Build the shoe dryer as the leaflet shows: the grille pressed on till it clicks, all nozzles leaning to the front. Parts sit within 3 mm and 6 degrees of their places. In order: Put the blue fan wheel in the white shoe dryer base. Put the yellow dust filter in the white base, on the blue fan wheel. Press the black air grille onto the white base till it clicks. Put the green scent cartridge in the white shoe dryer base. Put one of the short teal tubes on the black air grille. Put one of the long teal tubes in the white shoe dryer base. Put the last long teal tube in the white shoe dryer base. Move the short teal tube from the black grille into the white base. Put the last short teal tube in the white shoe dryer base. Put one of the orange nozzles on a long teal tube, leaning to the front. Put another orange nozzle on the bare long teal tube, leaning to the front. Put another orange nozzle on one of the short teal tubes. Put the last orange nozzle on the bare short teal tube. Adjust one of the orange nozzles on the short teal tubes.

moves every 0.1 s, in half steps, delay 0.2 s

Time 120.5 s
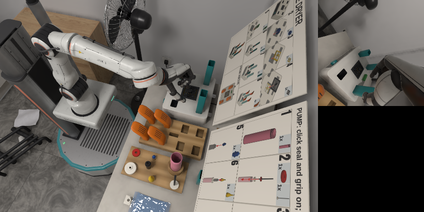C560 R522704380550584479531505595035t521527677i521606678m509561605r486557594l470555584e391644405

R511510397
R512512394494504502500
R510512395493504500500
R509512398
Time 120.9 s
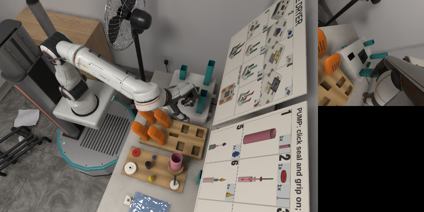C560 R525706358551583477531507595035t521527677i521606678m509561605r486557594l470555584e400648396

R511512397494502499500
R512514399493502500500
R513514400
R513516400494502499500
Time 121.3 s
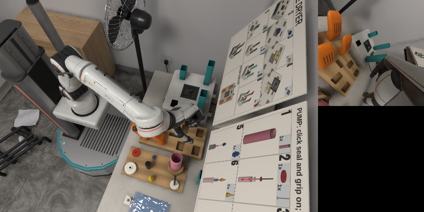C560 R528709335550583474532510594035t521527677i521606678m509561605r486557594l470555584e410654384

R514520405494504499500
R514520412
R514522426
R510524443496500498500
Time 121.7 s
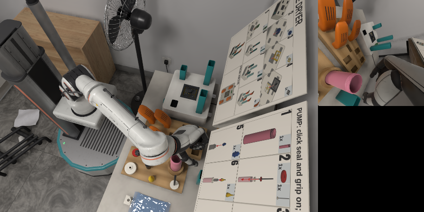C560 R531713313549582471533513593035t521527677i521606678m509561605r486557594l470555584e419666370

R509522463
R507516478497502499500
R503510491
R501504497
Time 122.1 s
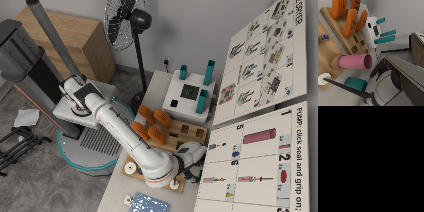C560 R534718300550581470533514593035t521527677i521606678m509561605r486557594l470555584e425678360

hold
hold
hold
hold
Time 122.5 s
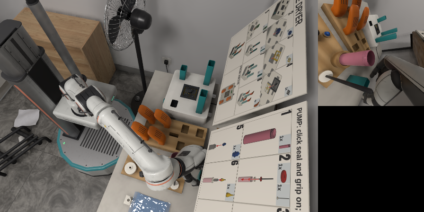C560 R535720298549581469534514593035t521527677i521606678m509561605r486557594l470555584e426680359

hold
R501498504
hold
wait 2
R499504503
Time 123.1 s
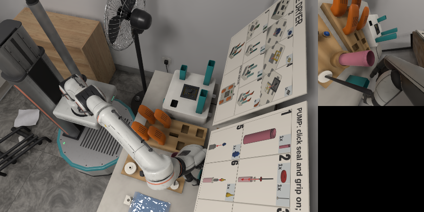C560 R535720298549581469534515593035t521527677i521606678m509561605r486557594l470555584e426680359

R501510502
R506518501
R506524501497500499500
R504524499
R503516501
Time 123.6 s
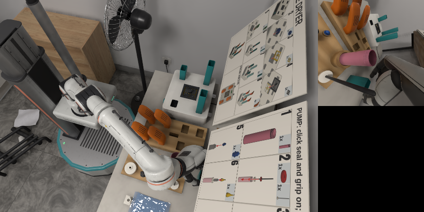C560 R536722298549581469534515593035t521527677i521606678m509561605r486557594l470555584e426680359

R501510502
R501506502
hold
R498498501
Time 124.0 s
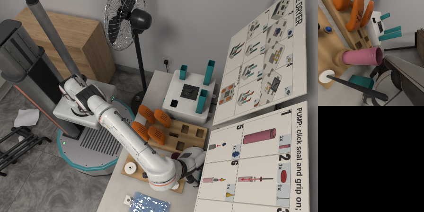C560 R537727298549581468534516593035t521527677i521606678m509561605r486557594l470555584e426679360

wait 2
Rt500505500i500493499
hold
Rt500505500i500494500
Rt500504500i500496500
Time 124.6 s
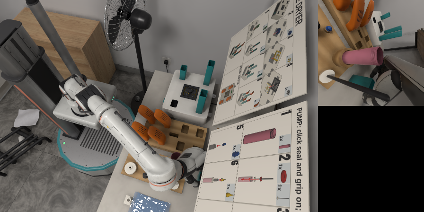C560 R537727298550581468534516593034t521528677i521605678m509561605r486557594l470555584e426679360

Rt500504500i500496500
Rt500504500i500495500
Rt500504500i500495500
Ri500497499
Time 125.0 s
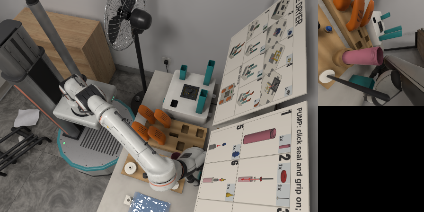C560 R537727298550581468534516593024t521534677i521598678m509561605r486557594l470555584e426679360

Rt501513497i502488497m500501497r500500497l500501498
Rt502522494i503479494m500499495r500500496l501500496
R498490504t502524493i503477493m500500495r500500496l501501496
R497476509t502524494i504475493m500500495r500500496l501501496
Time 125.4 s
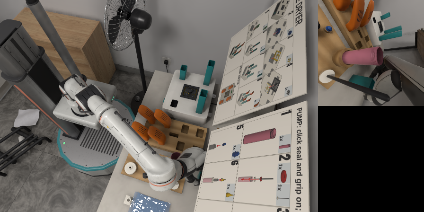C560 R537727298550581468534516593022t521535677i521596678m509561605r486557594l470555584e426679360

R492462527m500500495r500500496l501501496
R486452555500502500500i503475493m500500496r500500496l500501497
R480448578m500500496r500501496l500501497
R476450590m500500496r499501496l500501497
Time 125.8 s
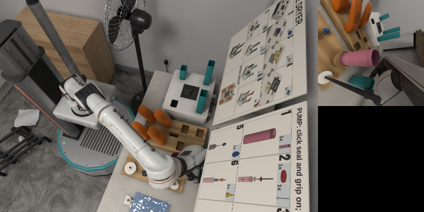C560 R537724299550581468534516593019t522538676i522596678m509562598r486557588l470557579e425676362

R473454594m500500496r499501496l500501497
R473456597503502501500
R473458597m500502498r500502498l500501498
R471460598
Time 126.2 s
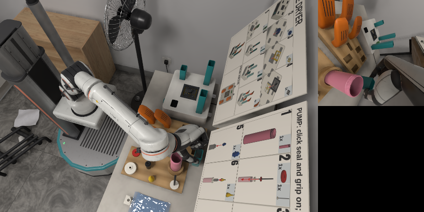C560 R531713319550580467535516592019t522538676i521596678m509561592r486558582l470558574e415660377

R471462598501500502500
R470464599501502502500m500501499r499502498
R468468600
R468472600
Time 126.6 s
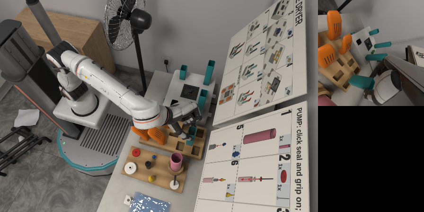C560 R526706337549580467536516592020t522538676i521596678m509563590r486560581l469559573e404650391

R469480602503500501500
R467486603
R468496600
R469504595501500502500
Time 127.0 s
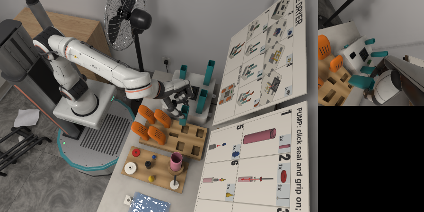C560 R518700361549580466538516591021t522538676i521596678m509564589r485561579l469559572e390644404

R474514580
R480520564502500499500
R486524545
R490524525503500501500
